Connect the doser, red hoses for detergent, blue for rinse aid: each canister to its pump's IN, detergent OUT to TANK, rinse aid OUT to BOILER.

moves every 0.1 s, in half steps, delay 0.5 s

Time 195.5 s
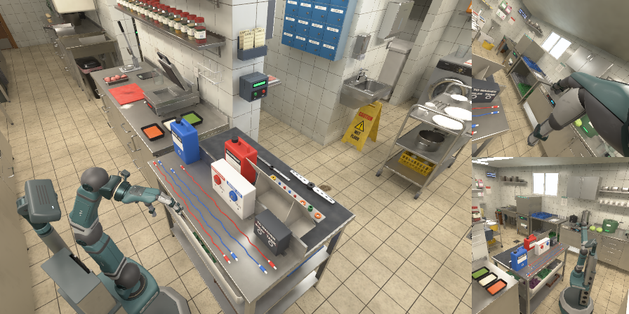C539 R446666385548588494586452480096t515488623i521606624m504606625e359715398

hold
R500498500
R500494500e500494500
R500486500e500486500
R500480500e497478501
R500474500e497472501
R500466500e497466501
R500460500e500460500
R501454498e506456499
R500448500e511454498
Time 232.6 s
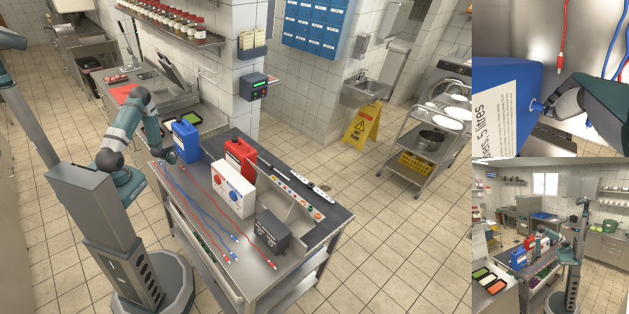C539 R403766584508526596519594472000t512538625i516555626m506544569e388637536

hold
hold
hold
Rt500500499i499501500m500500501
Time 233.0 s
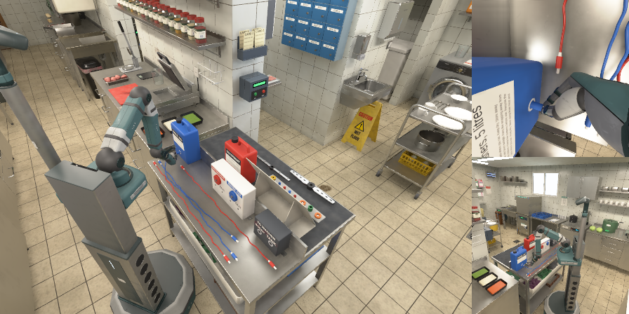C539 R402766583508525596519594473000t515540625i517553626m506544570e388638537

Rt499491500i498511501m500500503
Rt500484500i498517500m500500504
Ri498518500m500500504
Ri499511500m500500502
R501500498
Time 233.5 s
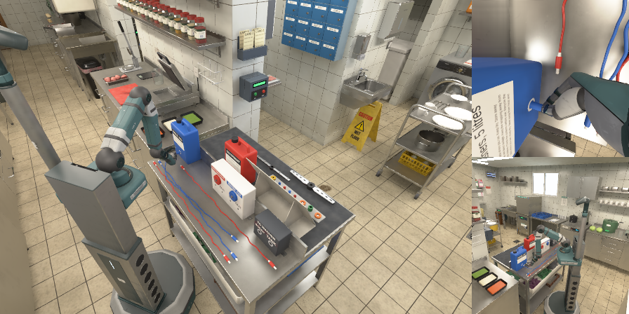C539 R402766583508525596520594474000t516541624i518551625m506544570e387638537

hold
hold
hold
hold
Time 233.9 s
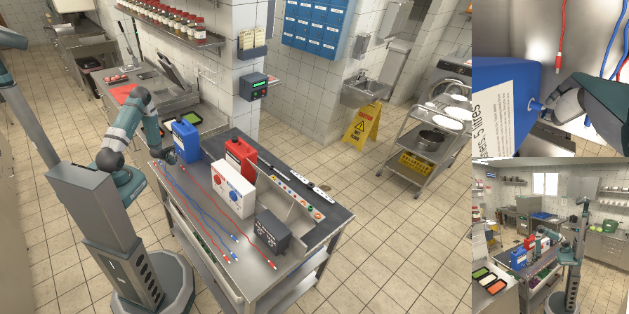C539 R402766583508525596520594474011t515529624i516565625m506544574e387638537

R503496488500502500500
R505490475500504500500
R503480463
R500470461500504500500
R496462463
R494462467
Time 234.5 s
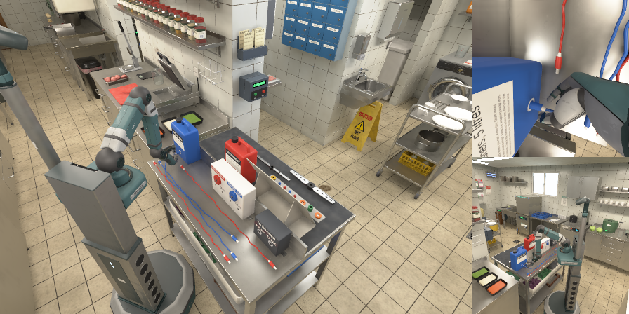C539 R402766583508525596520594474017t515525624i515569625m506544574e387638537

R495474479
hold
hold
hold
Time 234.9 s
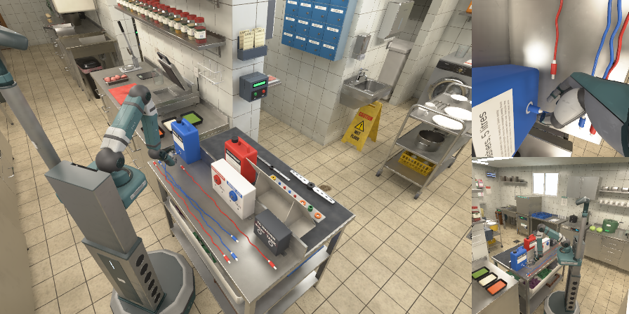C539 R403762576510525596519594473017t515525624i515569625m506544574e388634534

R506490495498492492500t500494500i500506500
R514482490494486484500t500485500i500515500
R523474487491480477500
R528470488491478474500
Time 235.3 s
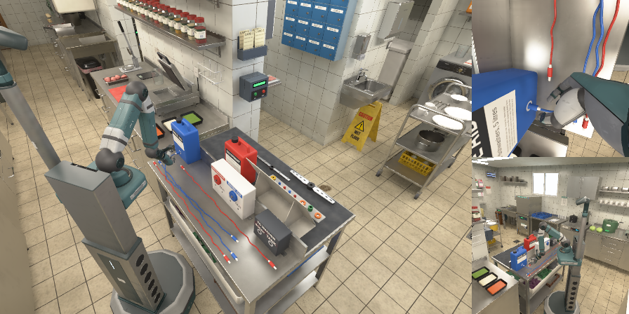C539 R402757572511525596519594473017t515525624i515569625m506544574e387628530

R529468486490476472500
R529468486488474472500t500498500
R529466486488474472500
R529466486488476472500
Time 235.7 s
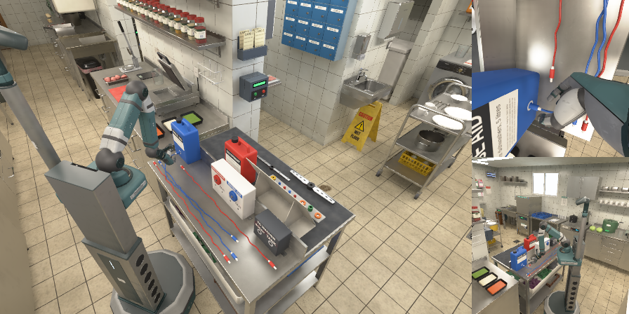C539 R403755571507527596525593472025t515520624i515575626m506544574e388627529

R527468485486476474500
R527468485486476474500
R528466488486474474500
R528466488486474474500
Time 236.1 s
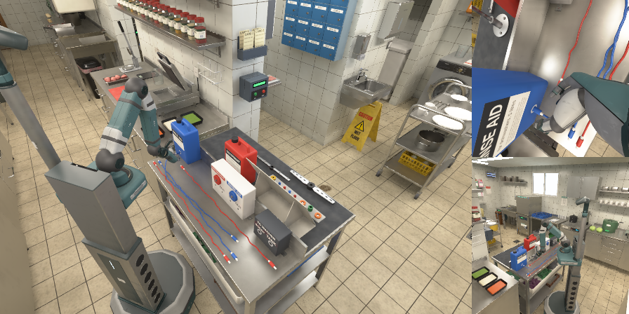C539 R408749568496534594547583472039t515510624i515584625m506544574e391620522

R526468486485474475500
R526468486485474475500
R528468488485474475500
R528468488484474477500
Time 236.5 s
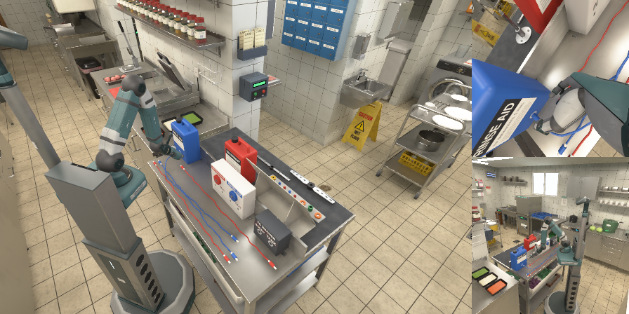C539 R413742565487544589567570475040t515509624i515584625m506544574e392614514

R528468488483474476500
R528468490483474476500
R530468492484474477500
R530470492484474477500
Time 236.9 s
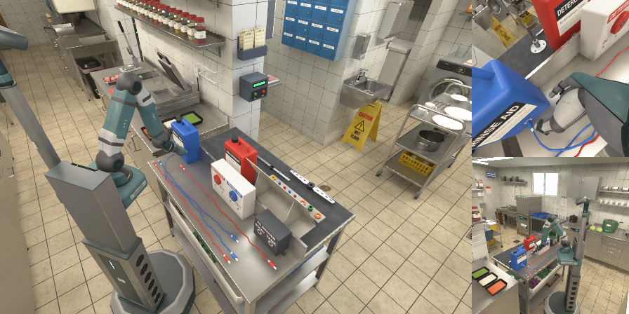C539 R418736562480556580583554483040t515509624i515584625m506544574e391608505

R532472493483472476500
R533472494483472476500
R537474496483474476500
R537476496483474479500
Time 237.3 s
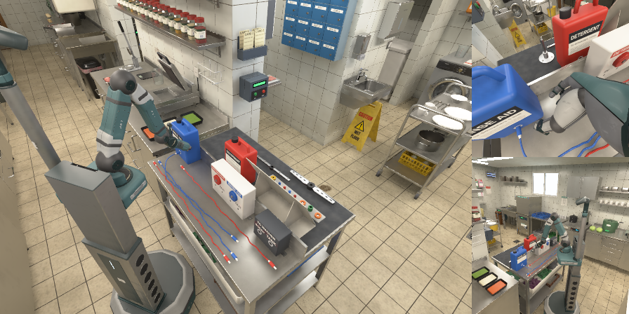C539 R424730559477569569593537494040t515509624i515584625m506544574e389603497

R538476497481474478500
R538476497484474477500
R539476500483472476500
R540478501481472478500
